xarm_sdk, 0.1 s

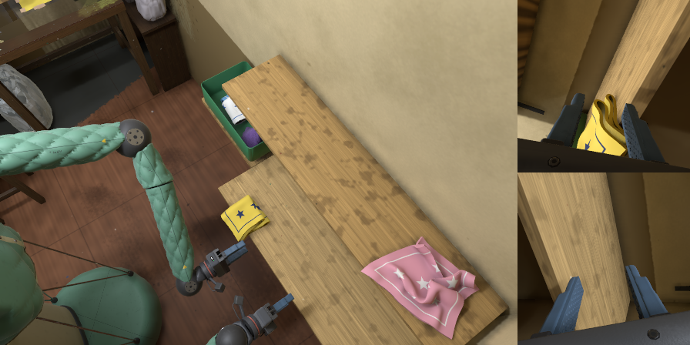R 728 -470 865, 95 4 -31, 31 1 95, 50. L 708 -243 820, 100 0 0, 0 -18 -98, 44. Base. Camera 595 -554 2079, 23 37 -90, 83 -55 -2
right.set_servo_cartesian([727.5, -470.5, 864.5, 108.2, -0.2, 92.2])
right.set_gripper_position(386)
left.set_servo_cartesian([708.0, -242.9, 820.2, -90.0, -10.2, -90.0])
left.set_gripper_position(337)
base.move(0.0, 0.0, 0.0)

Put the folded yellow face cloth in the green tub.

right.set_servo_cartesian([727.9, -470.3, 864.5, 108.2, -0.2, 92.2])
left.set_servo_cartesian([696.2, -240.7, 818.2, -90.0, -17.5, -90.0])
left.set_gripper_position(353)
